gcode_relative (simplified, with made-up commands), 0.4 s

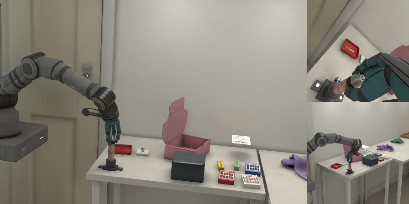R 549 -61 872, 0 0 -100, 13 99 0, 25, tips 14 20 104, 18 58 105, 3 58 105. Camera 1025 -1621 1428, -20 95 -24, 97 22 6

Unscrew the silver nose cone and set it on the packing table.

G91 G1 X-0.5 Y0.5 Z-0.1 A-0.2 B0.1 C-42.7 S28.1
M100 (thumb) -1.0 -0.4 1.0
M100 (index) -0.9 0.5 0.0
M100 (middle) -0.1 0.6 1.0
